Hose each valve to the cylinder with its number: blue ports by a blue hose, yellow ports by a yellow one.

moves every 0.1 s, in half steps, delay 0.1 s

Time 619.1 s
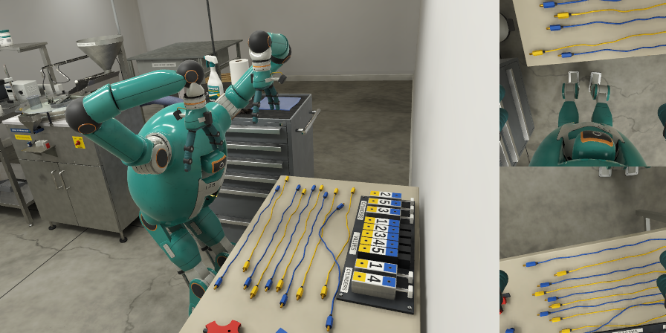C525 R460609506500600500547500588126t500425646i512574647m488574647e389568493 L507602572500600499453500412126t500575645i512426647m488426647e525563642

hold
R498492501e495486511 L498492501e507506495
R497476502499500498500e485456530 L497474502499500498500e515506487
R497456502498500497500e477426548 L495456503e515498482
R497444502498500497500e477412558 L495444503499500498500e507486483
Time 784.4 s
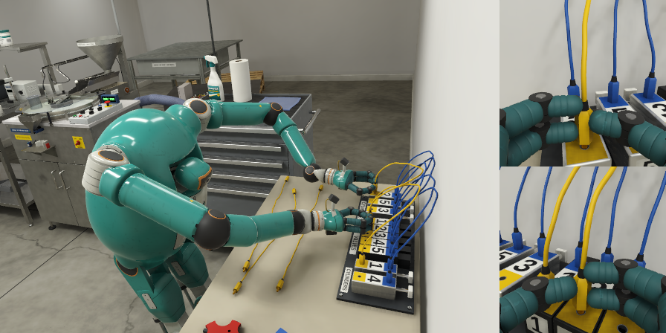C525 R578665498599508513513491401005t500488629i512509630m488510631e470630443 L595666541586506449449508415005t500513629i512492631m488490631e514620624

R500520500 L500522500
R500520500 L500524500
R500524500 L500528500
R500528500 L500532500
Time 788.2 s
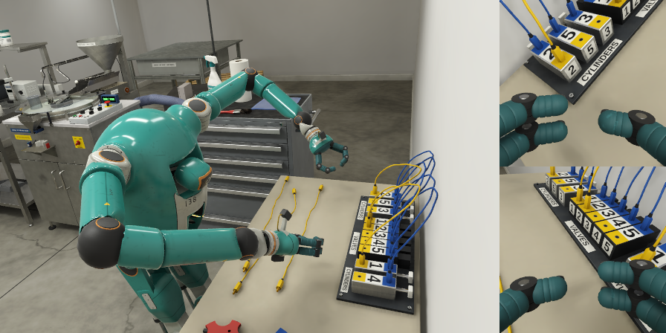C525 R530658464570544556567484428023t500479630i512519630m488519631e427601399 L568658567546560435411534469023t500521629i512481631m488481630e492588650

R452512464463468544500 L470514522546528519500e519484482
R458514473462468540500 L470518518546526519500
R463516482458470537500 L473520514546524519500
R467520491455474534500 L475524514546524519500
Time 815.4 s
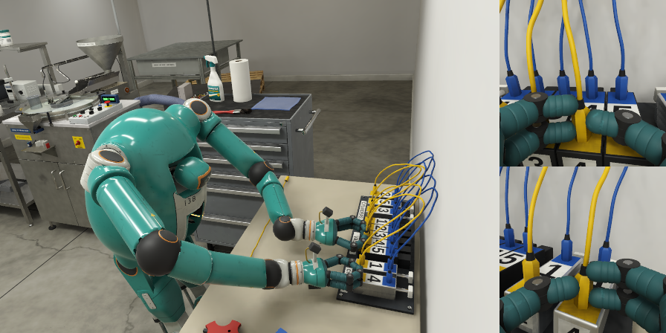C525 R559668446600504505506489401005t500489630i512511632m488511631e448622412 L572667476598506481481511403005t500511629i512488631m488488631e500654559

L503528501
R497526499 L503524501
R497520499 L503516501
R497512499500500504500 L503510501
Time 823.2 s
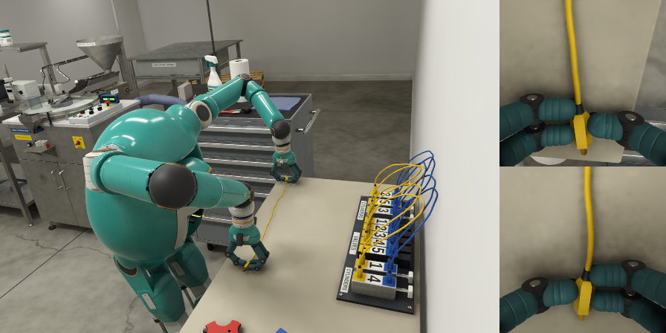C525 R485685474499600492596499473007t500488625i512513626m488513628e459587420 L522686601504600507405501532007t500512625i512487626m488487627e486595655

R496492500t500516491i500485495m500484493 L494494502
R498484501 L496484501t500484491i500516494m500517492
R501476502t500517490i500485493m500483492 L497476497t500483489i500516492m500518491
R500472506t500514492i500487494m500485493e498476505 L497472493t500484491i500514493m500516492
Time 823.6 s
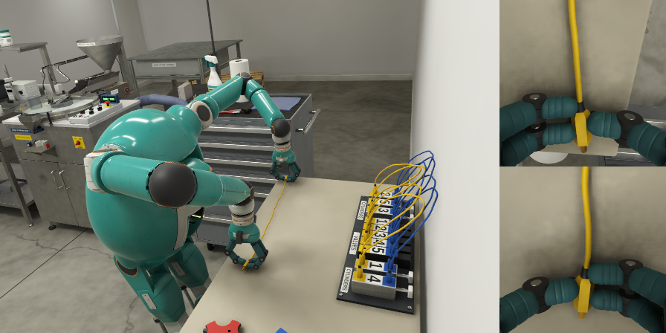C525 R484684474498600492596500473006t500489627i512512629m488512629e459586420 L521684601503600508405500532006t500511627i512488628m488488629e486594655

R502472510t500513492i500488494m500486493e498476507 L496472491t500487492i500512494m500513493
R502474512t500514491e500482506 L496474491t500486492m500513494
R504478511i500488493e503486507 L496478491
R501490508 L497490493
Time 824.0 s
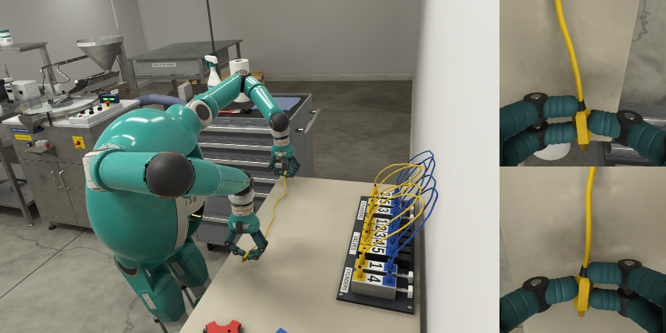C525 R485677476498600491596500473006t500488628i512511630m488511630e459581421 L520677599503600508405500532006t500512628i512489630m488489630e485591655

hold
hold
hold
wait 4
R500502500
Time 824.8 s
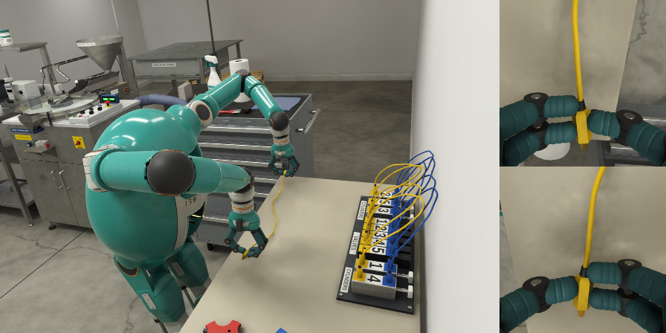C525 R485676476498600491596500473006t500488628i512511630m488511630e459580422 L520676599503600508405500532006t500512629i512489630m488489630e485591655

Le503490497
hold
Le504486494
hold
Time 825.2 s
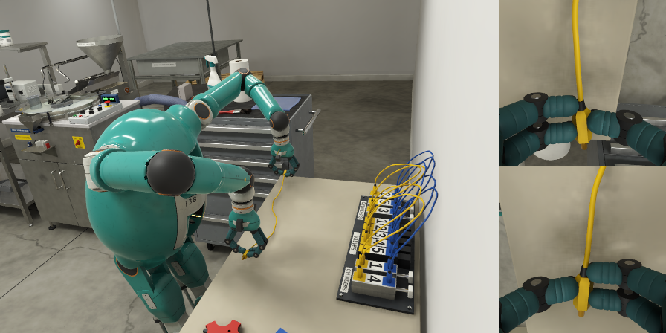C525 R485676476498600491596500473006t500488628i512511630m488511630e459580422 L520676598503600508405500533006t500512629i512489630m488489630e486589655

Le505484492
hold
Le502488495
L498502501
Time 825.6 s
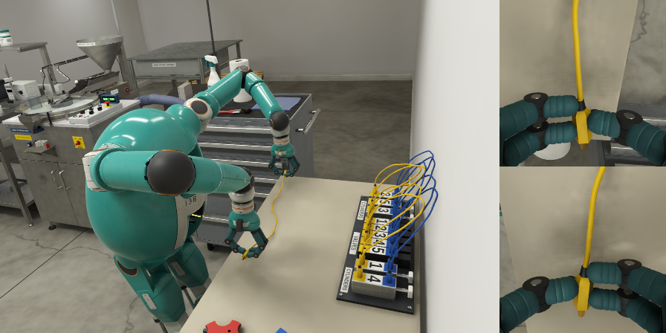C525 R485676476497600491596500473006t500488628i512511630m488511630e459580422 L520676599503600508405500533006t500512629i512489630m488489630e486586653

Le502488495
hold
Le502490495
hold
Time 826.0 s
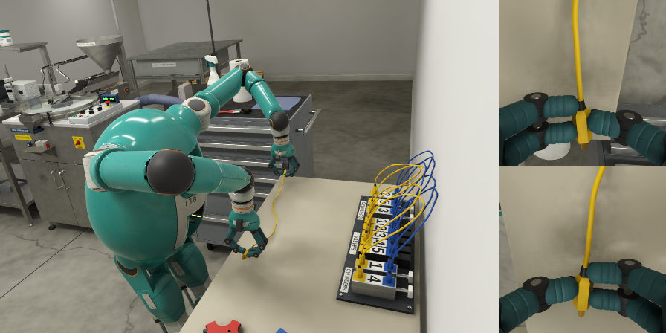C525 R485676476498600491596500473006t500488628i512511630m488511630e459580422 L520676599503600508405500533006t500512629i512489630m488489630e487584653

hold
hold
R506492498509502501500 L506492498493494498500
R514482492519506499500 L517480494485488493500
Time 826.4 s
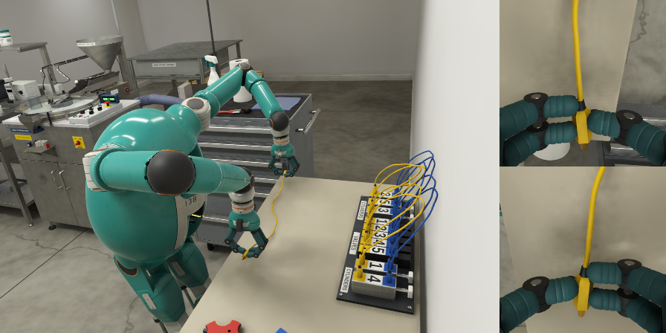C525 R485676477497600492596500473006t500488628i512511630m488511630e459580422 L520676598503600507405500532006t500512629i512489630m488489630e487584652

R528470483531512497500 L532468488474480488500
R537462480540516493500 L542458482465476486500
R544458475547516489500 L554452473458474486500
R550460473549516482500 L565450467454476485500
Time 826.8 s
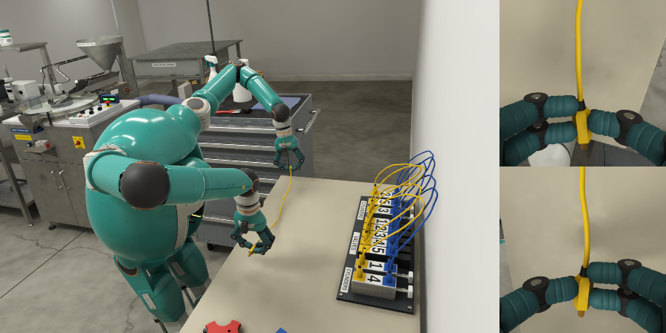C525 R490670475499599513594505466006t500488628i512511630m488511630e449581413 L526670596510599491402512519006t500512629i512489630m488489630e480580655

R551464470547518478500 L573454462452480486500
R551468472546518474500 L576458458453484488500t500484489i500514492m500515492
R553472471542520469500t500515490i500487493m500486493 L576464452457486488500t500482488i500515491m500516491
R553476471539522466500t500517488i500485491m500484491e448532475 L575470450459484488500t500485490i500513493m500514493
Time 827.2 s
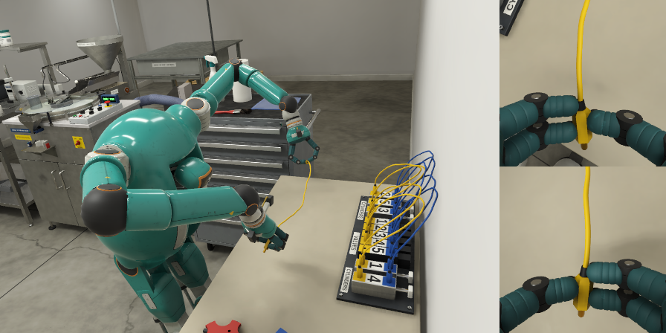C525 R503661469521584549589504454006t500488628i512511630m488511630e433587402 L544659585524587457403524494006t500512629i512489630m488489630e478579656

R556478473536522465500e456536480 L574476447458482486500t500484489i500514492m500515492
R560482471533526462500t500516490i500486492m500485492e464546484 L575480444458478484500t500482487i500516490m500517490e538512481
R560484471528530462500i500487492e470550488 L571484444456474480500t500480485i500517489m500518489
R558492472525530465500t500517489i500486492e480556493 L565490446457472478500t500479484i500518488m500519488
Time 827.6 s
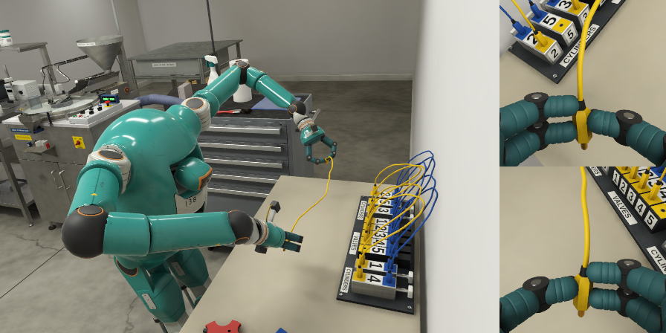C525 R517656464551560562579496439006t500488629i512511630m488511630e423595398 L561654572540567437408529472006t500512629i512489630m488489630e485582653

R551492477519528471500t500519486i500484490m500483490 L549498460466476483500
R539498485513524478500t500521484i500482488m500481488 L534500472472482489500
R533496490510522481500t500520485i500483489m500482489 L528498477475486490500t500481485i500517489m500518489e511552502
R534498489509522484500t500517488i500486491m500484491 L527500475475486490500t500484488i500515491m500516491
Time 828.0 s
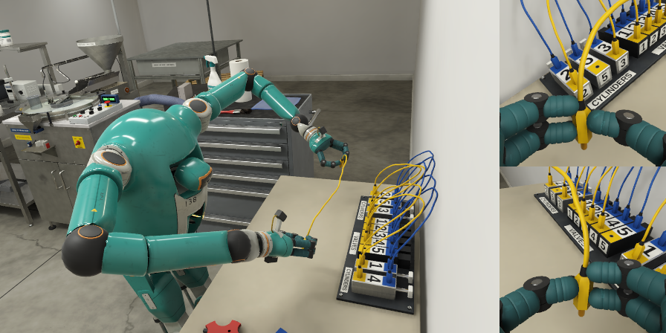C525 R528654460573540556564491424005t500489629i512511630m488511630e420605397 L571652563557545431418528451005t500511629i512489630m488489630e491589651

R551498483509532479500t500515490i500487492m500485492 L532500466465484492500t500485490i500513492m500514492
R565500484511542477500 L537500456459482492500
R568504511507542480500t500516489i500486492 L531508446466476496500t500484489i500514492m500515492
R564510540501538485500t500518487i500484490m500483490 L521512432480470497500
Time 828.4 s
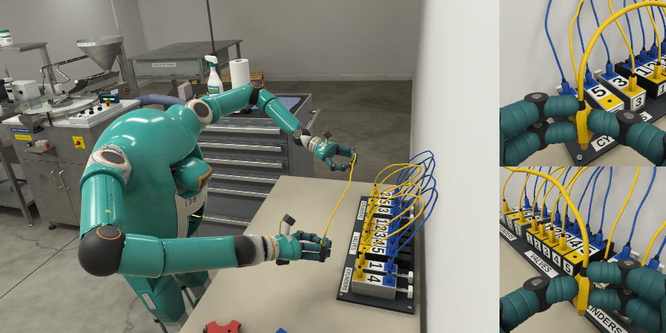C525 R540653457590524537541489409005t500488629i512511631m488511630e427607399 L578652555568523431427518434006t500512629i512489630m488489630e496604649

R561518554500536489500t500520485i500483489m500481489 L515518426489466498500
R562522562501536491500t500521484i500482488m500481488 L512524423493464498500
R562524558500534489500 L516526428497466497500
R560524546500532489500 L524526440495466493500e539572417
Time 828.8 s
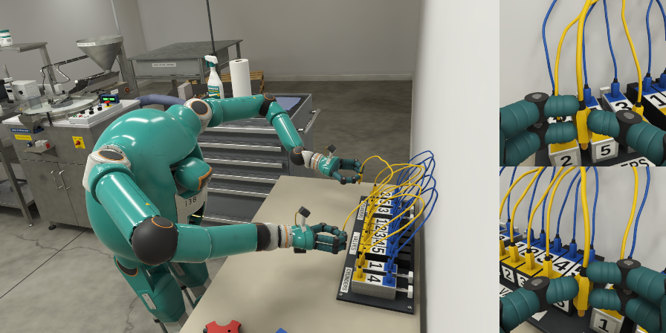C525 R554657468598516513515488402005t500489629i512511631m488511630e448611410 L582655539583516447445512417006t500512629i512489631m488489631e508613635

R551522528502526489500 L529524457495470491500e526568426
R542518516500520489500t500520485i500483489m500482489 L524520474497478493500t500483488i500515491m500516491e515550443
R526512507500512494500t500518487i500485490m500483490 L518508485498488494500
Rt500515489i500487492m500485492 Lt500485489i500513492m500514492
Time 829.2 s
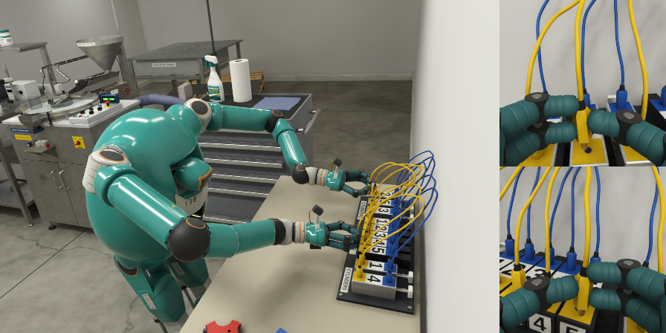C525 R564661473600509497498488401005t500489629i512511631m488511630e461622424 L588659531592510463462512408006t500512629i512489631m488489631e514626619

hold
hold
L500502500
hold
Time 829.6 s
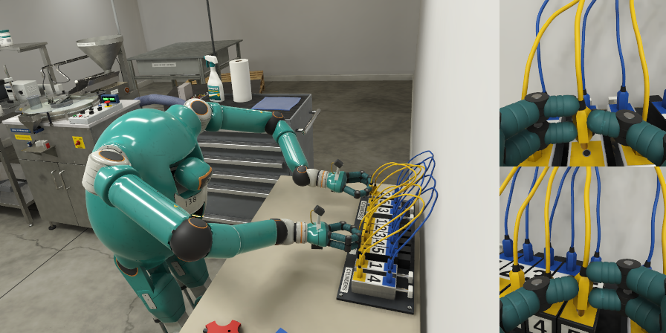C525 R565661473600508495496488401005t500488629i512511631m488511631e462624426 L589660530593509465464512408006t500512629i512489631m488489631e514627618

R502500499
R502498499
L503498501
hold
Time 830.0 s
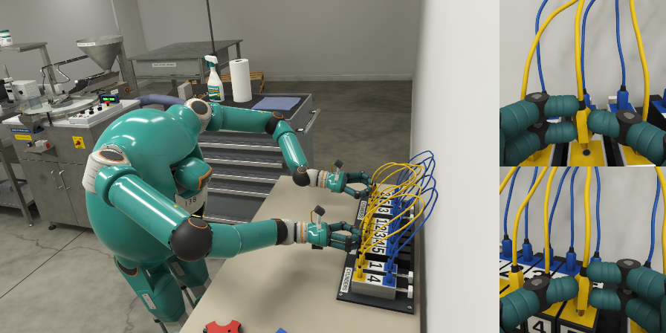C525 R565661473600508495496488401005t500488629i512511631m488511631e462624426 L589660530593509465464512408006t500512629i512489631m488489631e514627618

hold
L500502500
R504504499 L501508497499498498500
R510508498 L501514497
R513510500 L503518497
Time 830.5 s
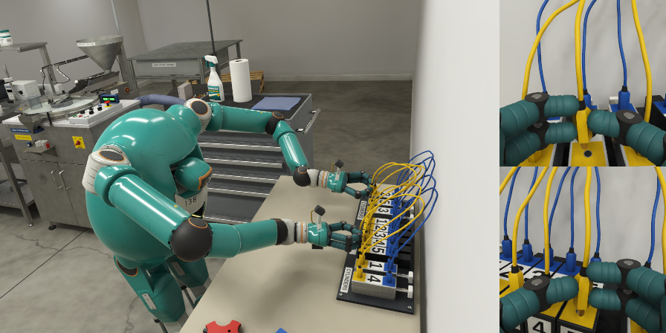C525 R566661473600508495496488401005t500488629i512511631m488511631e462624426 L589661530593509465464512407006t500512629i512489631m488489631e514628617

R511506500502500499500 L503516497499500498500
R506504500 L501510497
hold
hold
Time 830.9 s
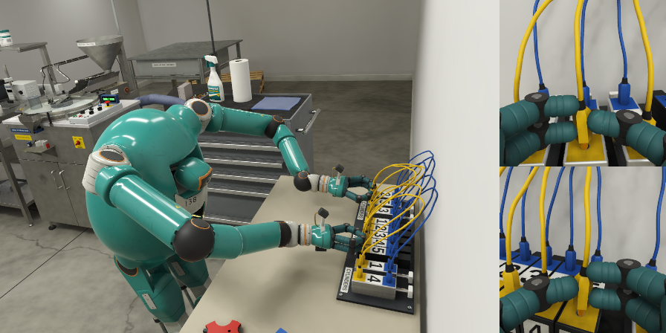C525 R568663473600508495496489401005t500488629i512511631m488511631e463625427 L590664530593508465465512407006t500512629i512489631m488489631e514631616

L500500500
hold
hold
hold
L500498500
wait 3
R503502501 L502502499
R504506500 L506506498
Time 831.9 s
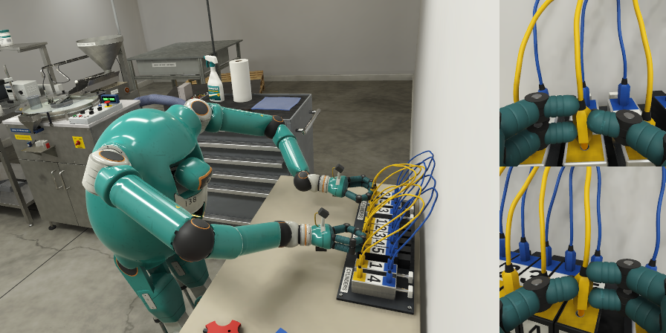C525 R568663473600508495496489401005t500488629i512511631m488511631e463625427 L590664529593508465465512407006t500512629i512489631m488489631e514631616

R506508500 L506508498
R504506500 L504508499
R503506501 L502506499
R503508501 L502508499
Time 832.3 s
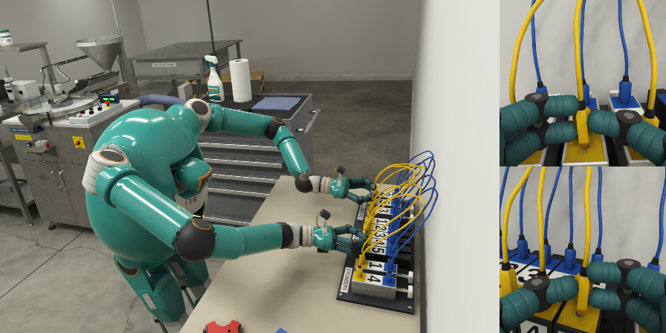C525 R569664473600508495496488401005t500488629i512511631m488511631e463626428 L591665529593508465465512407006t500512629i512489631m488489630e514631615

R500510500 L502510499
R500510500 L500512500t500484489i500514492m500515492
R500510500t500518488i500485491m500484491 Lt500482487i500516490m500517490
Rt500519485i500483489m500482489 Lt500480485i500518489m500519489
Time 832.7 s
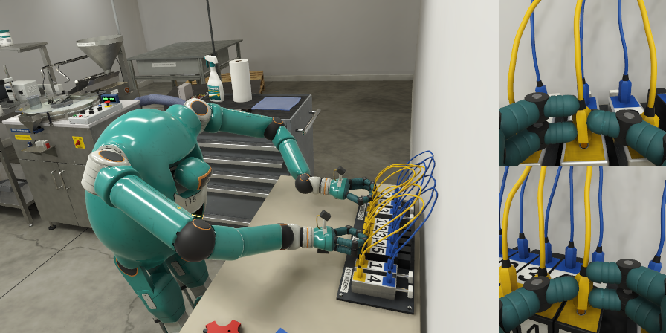C525 R569665473600507495496488401005t500488629i512511631m488511631e463627429 L591665529594507465465512407006t500512629i512489631m488489630e514632614

Rt500521484i500481488m500480488 Lt500479484i500518488m500519488
hold
R500508500498500501500 Lm500520488
R500512500t500521483 L500514500
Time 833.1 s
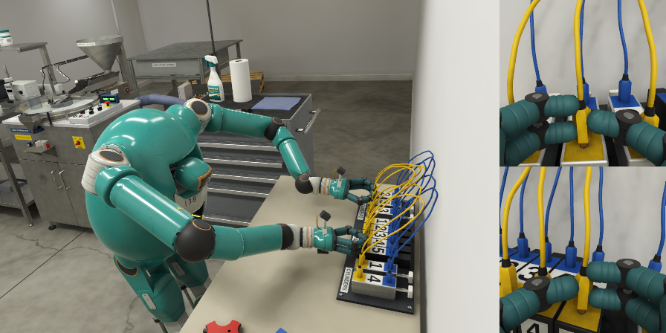C525 R569665473600507495496488401005t500489629i512511631m488511631e463627429 L591666529594507465465512407005t500511629i512489631m488489631e514632614

R500518500 L501520502
R499522498 L501524502
R499522498 L500524500
R499526498 L500528500
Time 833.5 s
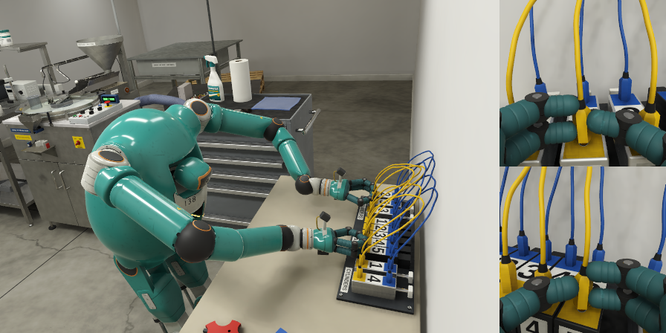C525 R569666473600506495495488401005t500489629i512511631m488511631e463628430 L591666529594507465465512407005t500511629i512489631m488489631e514633614

R499532498 L501532502
R499534498 L501536502
R500536500 L501540502
hold
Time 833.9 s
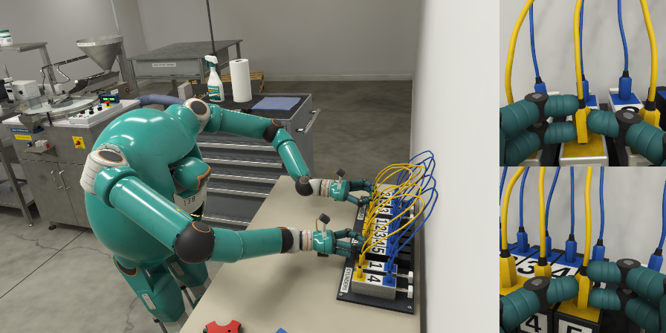C525 R569667473600506494495488401005t500489629i512511631m488511631e463629430 L591667529594506465465512407005t500511629i512489631m488489631e514634613

L499538503502502506500
R502524499 L500524500
R502518499 L500518500
R502512499 L502512499
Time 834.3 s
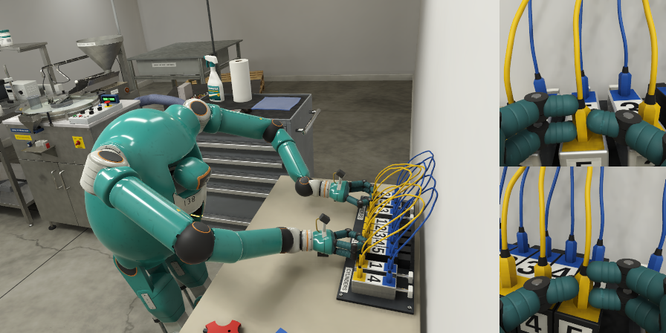C525 R569667473600506494495488401005t500489629i512511631m488511631e463630430 L591668529593507465464512407005t500511629i512489631m488489631e513634614

R502506499e501490497 L502506499
hold
hold
hold
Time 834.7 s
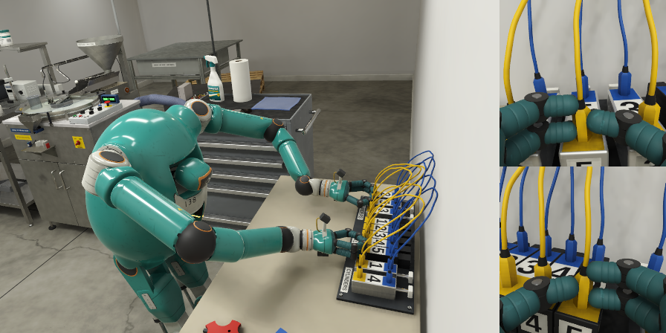C525 R569667473600507495496488401005t500489629i512511631m488511631e463628429 L591668529593508465464512408005t500511629i512489631m488489631e514634614

Rt500515488i500487491m500486491 Lt500485489i500513491m500514492
Rt500502496i500499497m500498497 Lt500498497i500501497m500502497
Rt500492500i500507499m500507499 Lt500508501i500493499m500493499
R500506500t500491501i500509500m500509500 Lt500510502i500491500m500492500
Rt500490502i500509501m500509501 L500506500t500510502i500491501m500491501
Rt500495501i500505501m500505501 Lt500505500i500495501m500495501
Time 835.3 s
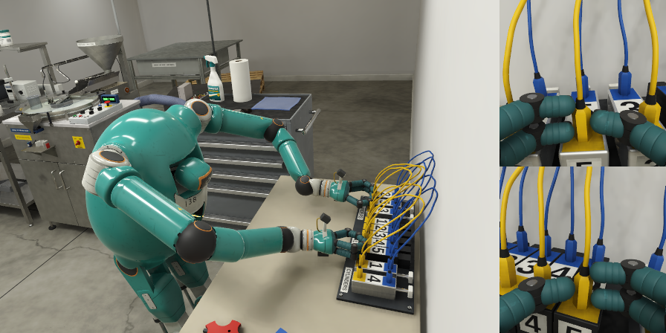C525 R569668473600507495496488401015t500483629i512515630m488515630e463628430 L591668529593508465464512408015t500517629i512485630m488485630e514634614

Rt500499500i500501500m500501500 Li500499500m500498500
hold
Lt500503500
R498504501 L497504499t500503501
R485502501 L484502504e500494506
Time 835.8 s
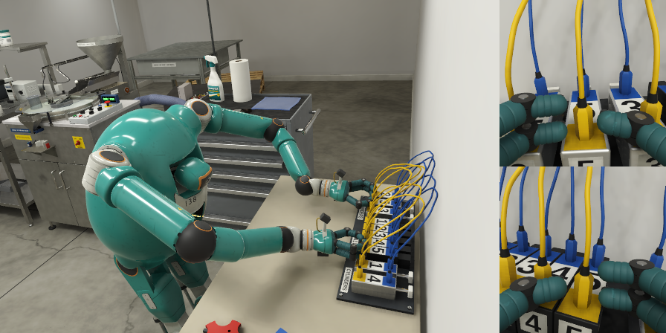C525 R569667473600507495496488401023t500479630i512519631m488520631e463628430 L591668529593508465464512408022t500520629i512480631m488481630e513634615

R470498500501500502500 L469496509501500502500
R453488501501500508500 L452480520504502509500t500500501
R439474497503498514500 L442468526504508516500t500498500
R437468479504496511500e464452443 L452464525499518513500m500501500
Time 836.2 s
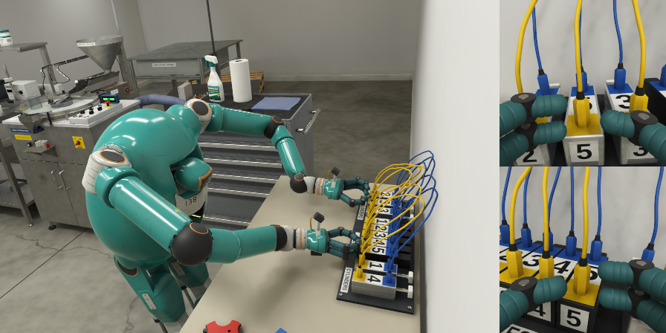C525 R564667473599509495496488401023t500479630i512519631m488520630e461626425 L586667531593509464463512408025t500522630i512480631m488480630e513630619

R440470459507492506500 L465470520495528508500
R445472446510488503500 L474474516493532505500
R448474441511486500500 L480476514491534504500
R450476440510486498500 L482478513491532504500
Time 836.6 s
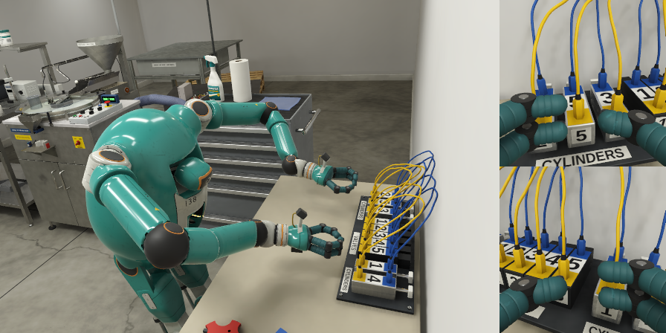C525 R550659466599516501502493400023t500479630i512519631m488520630e450617412 L575659536584516448446507416023t500520630i512480631m488481630e508620633

R454478447507488497500 L482480513493530503500
R465482458506490498500 L487484511494524500500
R476490471506494500500e461480481 L493490509496516501500
R490494485 L495496504
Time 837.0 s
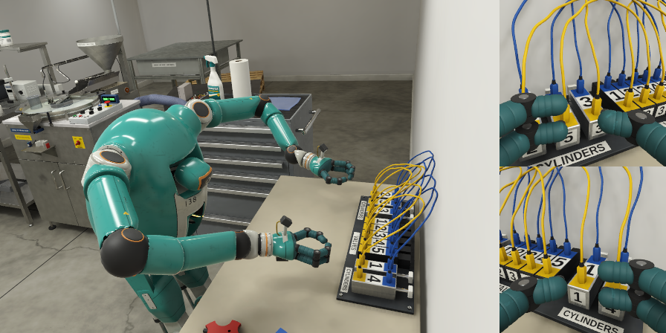C525 R540654455598514511511499401023t500479630i512519631m488520630e434612402 L571654538570514430429501429022t500520630i512480631m488481630e502615642

R498498494500498500500
hold
hold
hold
